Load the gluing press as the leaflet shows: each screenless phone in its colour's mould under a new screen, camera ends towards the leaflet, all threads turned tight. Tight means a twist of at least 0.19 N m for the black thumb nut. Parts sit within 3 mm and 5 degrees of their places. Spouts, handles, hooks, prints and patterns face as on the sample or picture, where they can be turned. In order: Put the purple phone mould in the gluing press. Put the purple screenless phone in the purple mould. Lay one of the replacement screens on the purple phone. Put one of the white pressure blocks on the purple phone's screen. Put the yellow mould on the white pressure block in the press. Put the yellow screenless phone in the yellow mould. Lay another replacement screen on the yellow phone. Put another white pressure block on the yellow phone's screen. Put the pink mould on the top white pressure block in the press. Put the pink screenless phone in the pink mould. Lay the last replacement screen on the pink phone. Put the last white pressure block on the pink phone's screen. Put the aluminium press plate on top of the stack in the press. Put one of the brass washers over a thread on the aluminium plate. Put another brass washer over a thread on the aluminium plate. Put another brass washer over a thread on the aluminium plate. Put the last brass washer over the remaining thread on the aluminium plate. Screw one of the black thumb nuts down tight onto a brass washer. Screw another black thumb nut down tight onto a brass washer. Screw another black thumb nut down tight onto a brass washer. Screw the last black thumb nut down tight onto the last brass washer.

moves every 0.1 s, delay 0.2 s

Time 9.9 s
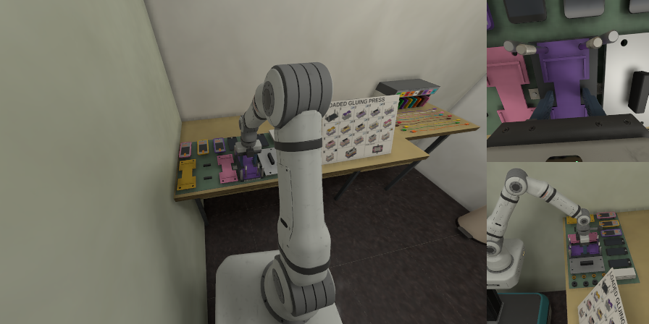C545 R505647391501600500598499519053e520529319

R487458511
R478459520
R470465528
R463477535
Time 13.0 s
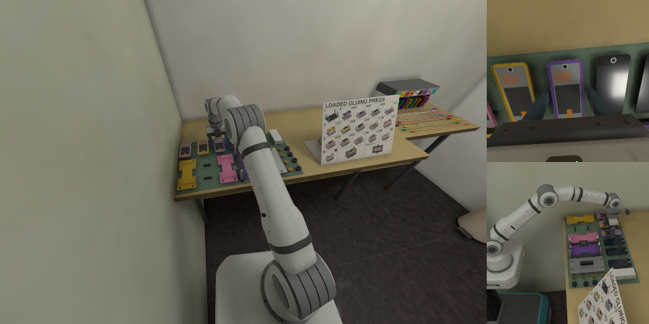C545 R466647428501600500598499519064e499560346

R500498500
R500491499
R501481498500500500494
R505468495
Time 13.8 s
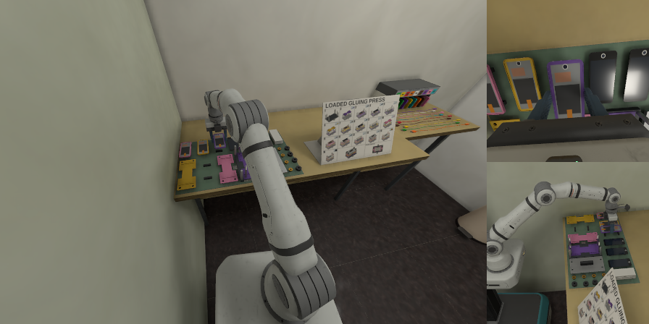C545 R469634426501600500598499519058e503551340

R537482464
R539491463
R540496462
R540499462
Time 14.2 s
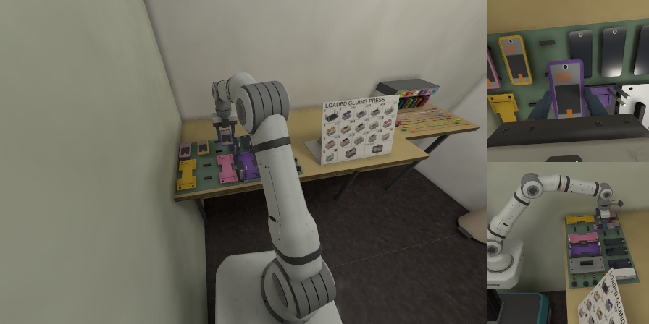C545 R482624413500600501598500519058e512536327

R540500463
R536500467
R530502472
R520512481
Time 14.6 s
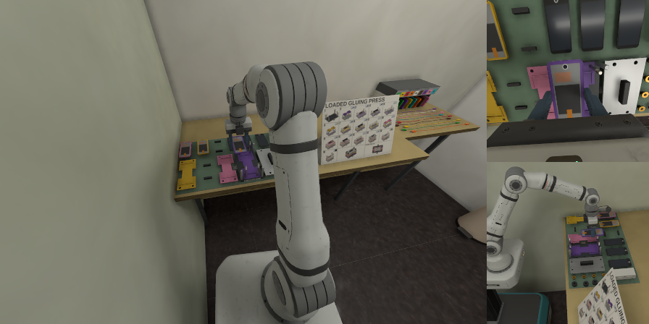C545 R498624398500600500598500519058e520526314

R511522490
R504533497
R501537499
R500533499
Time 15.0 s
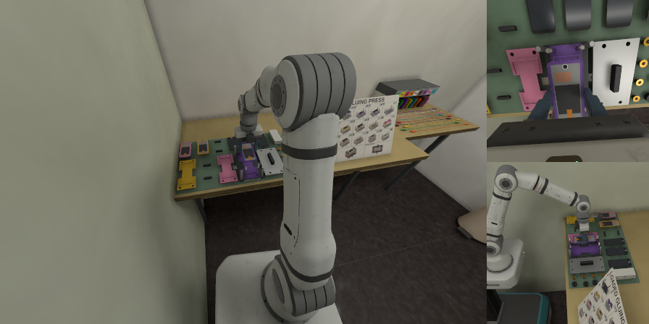C545 R505630391500600500598500519058e522525312

R500525500
R500513500
hold
hold
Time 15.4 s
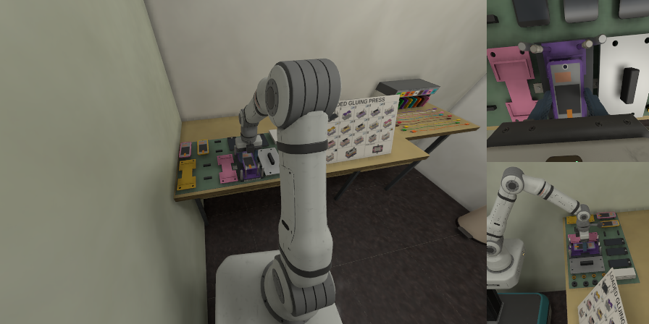C545 R505642391501600500598499519058e521528317

hold
hold
R499504500
R499508501
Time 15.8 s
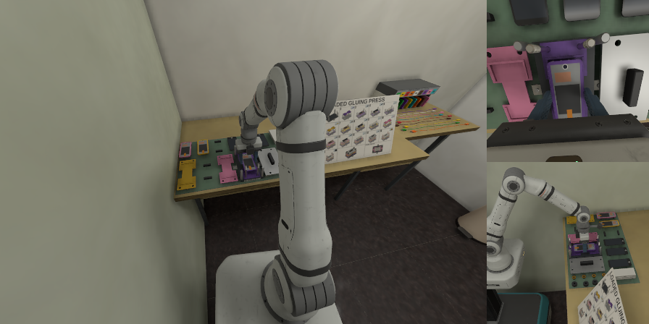C545 R505642391501600500598499519058e521528317

R500509501
R500506500
R500503499
hold
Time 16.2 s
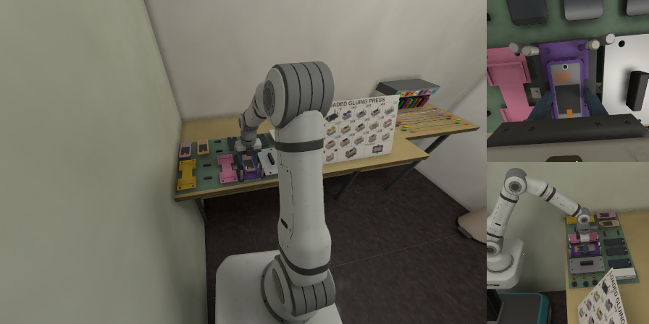C545 R505645391501600500598499519058e520529319

hold
hold
R500500500500500500510
R500500500500500500509
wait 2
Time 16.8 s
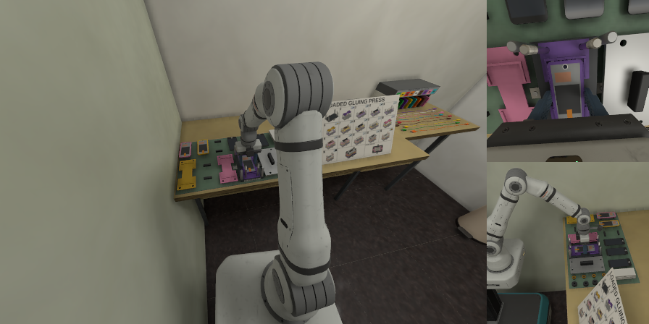C545 R505646391501600500598499519065e520529319

hold
hold
R500491500
R500482502
R500469506
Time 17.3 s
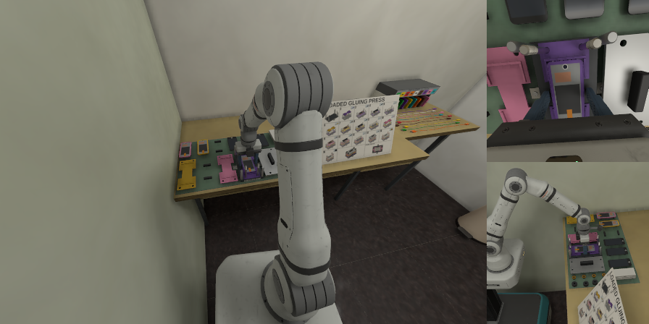C545 R505645391501600500598499519067e520529319

R500461512
R500459524
R500465534
R500476545
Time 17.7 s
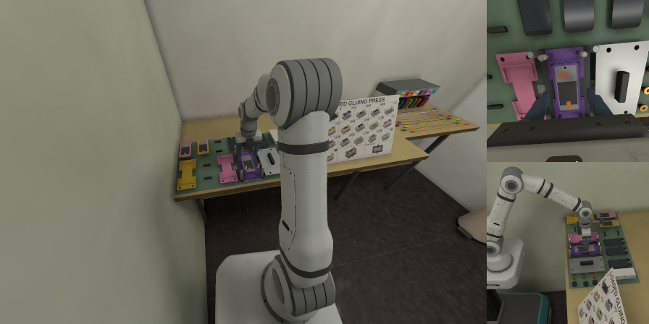C545 R505631396501600500598499519067e521527316

R499486550
R499496553
R499504553
R500515550
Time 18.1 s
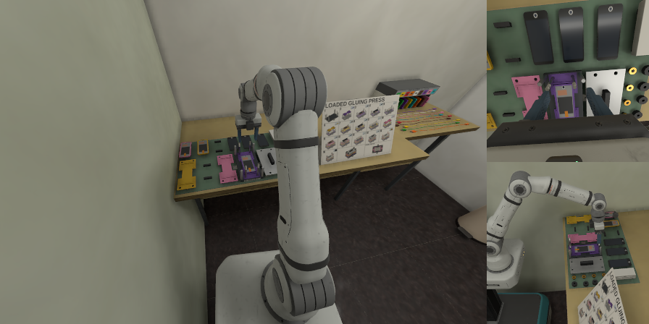C545 R505624415501600500598499519067e520535328

R500524545
R500534534
R500539523
R500534512
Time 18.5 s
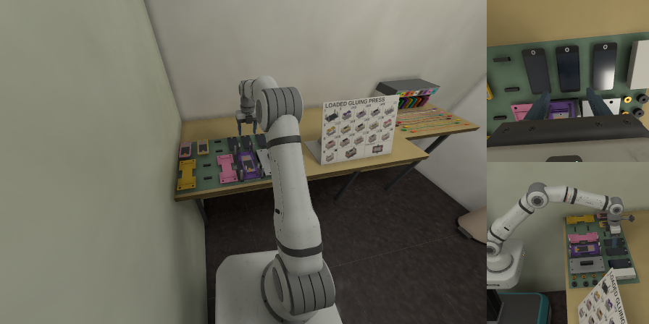C545 R505635434501600499598499519067e519551344

R500524505
R500512501
hold
R500501500
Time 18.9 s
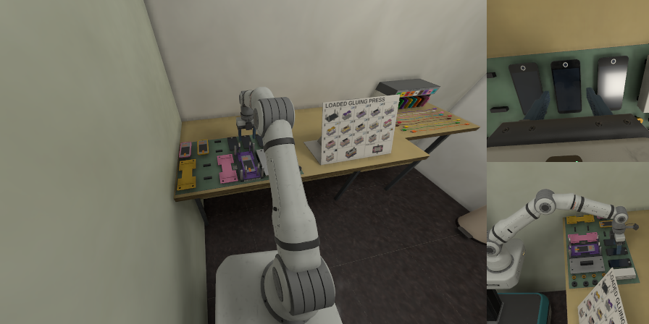C545 R505643436501600500598499519067e519556349

hold
hold
R500504499
R500509499
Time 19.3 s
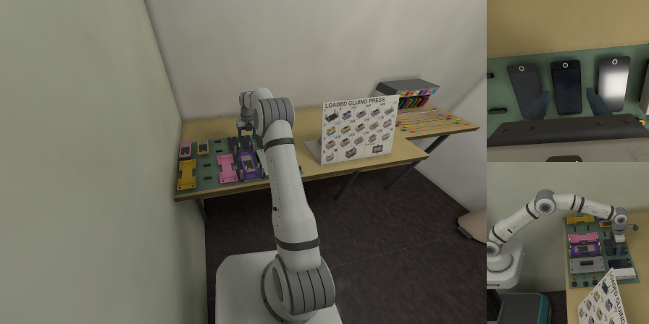C545 R505644436501600500598499519067e518557349

R500510499
R500508500
R500504500
hold
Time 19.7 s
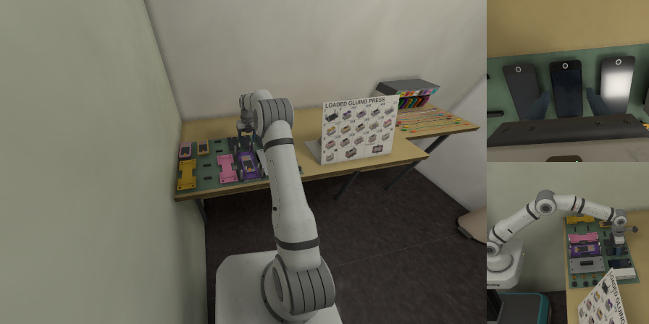C545 R505647436501600500598499519067e518557349

hold
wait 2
R500499500500501500482
hold
hold
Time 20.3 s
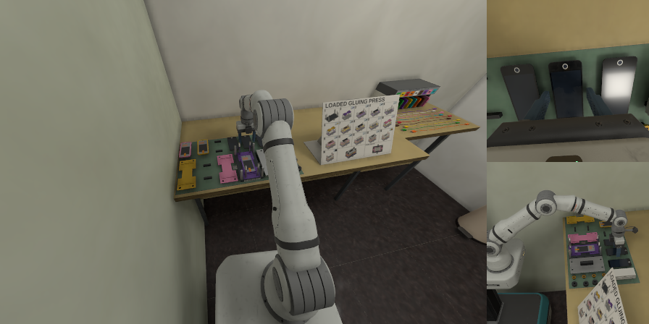C545 R505648436501600500598499519067e518558349

hold
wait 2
R500499500500500500494
R500492499
R500482499
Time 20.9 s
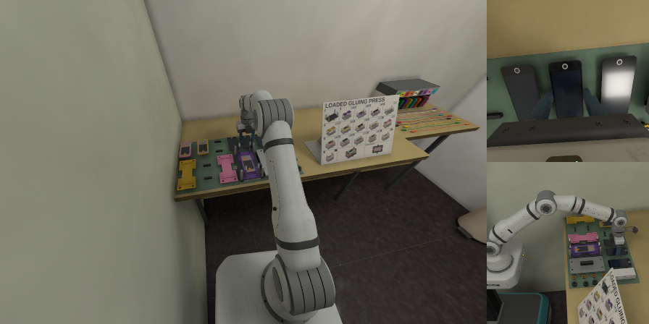C545 R505647436501600500598499518054e518558349

R500468496
R500459492
R500453485
R500454476
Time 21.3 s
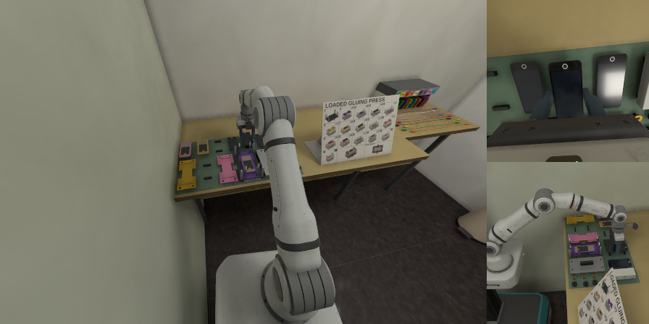C545 R505637435501600500598499518054e519553346

R500462465
R500471457
R501483451
R501492448
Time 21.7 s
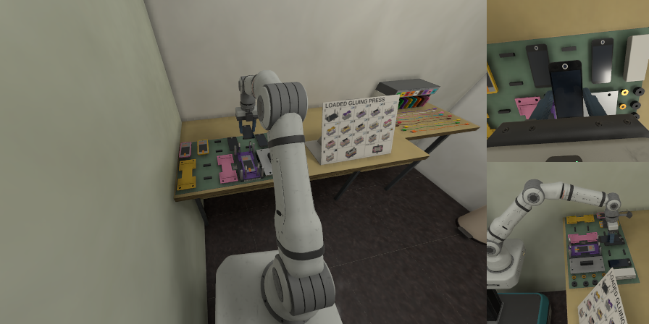C545 R505621422501600500598499518054e520539333

R501500446
R500506448
R500519455
R501532464
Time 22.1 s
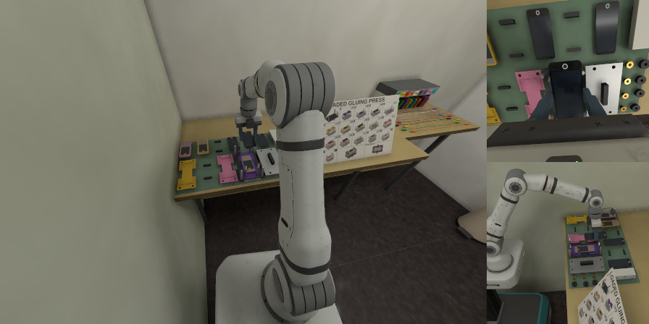C545 R505620401501600501598499518054e522527316

R501542478
R500543490
R499536498
R500526500
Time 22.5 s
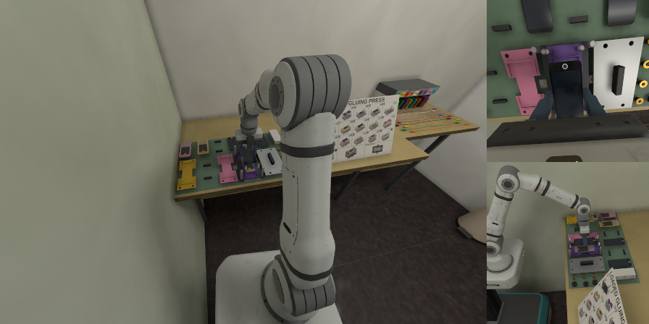C545 R505637391501600500598499518054e521526314

R500513499
hold
hold
hold
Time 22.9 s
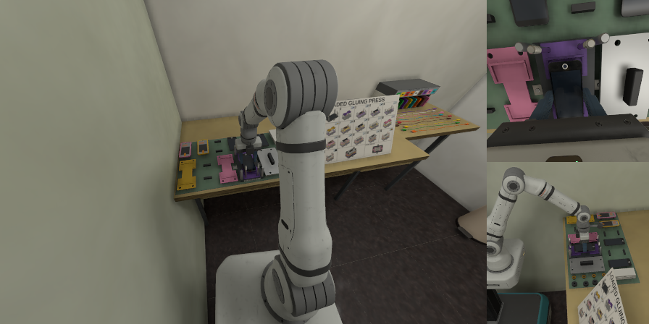C545 R505642390501600500598499518054e521528317

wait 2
R501502501
R501504501
R500505500
R500504500
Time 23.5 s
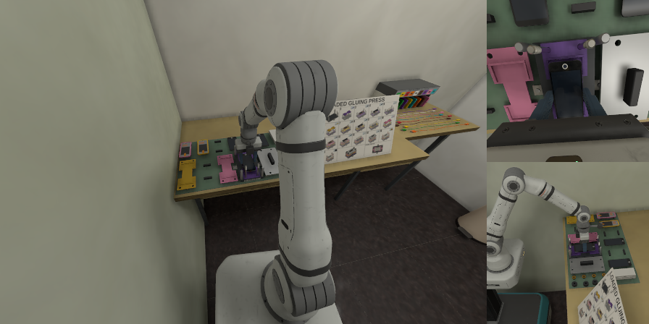C545 R505643391501600500598499518054e521528318

R500503500
hold
hold
hold
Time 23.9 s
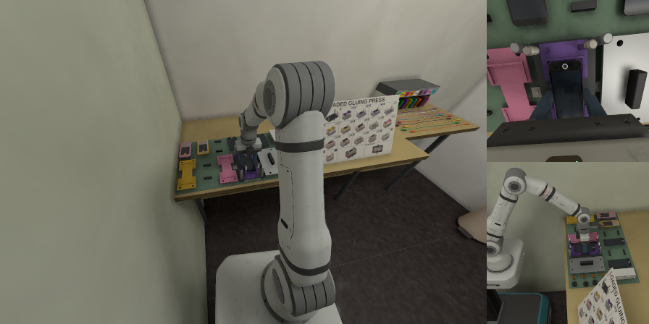C545 R505644391501600500598499518054e520529318

R500500500500500501510
R500500500500500501509
R500499499500500500500
hold
hold
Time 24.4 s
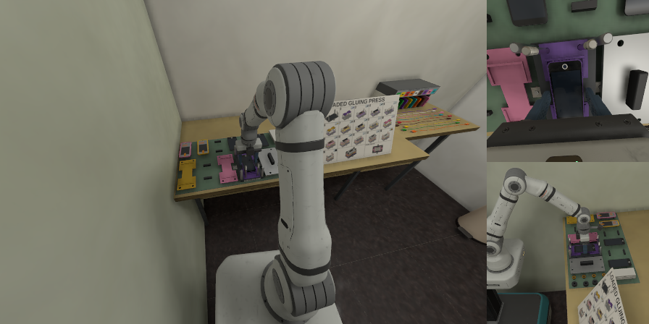C545 R505644391500600500598500518064e521529318

hold
hold
R500500500
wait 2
R501491501
R502481503
R507469509
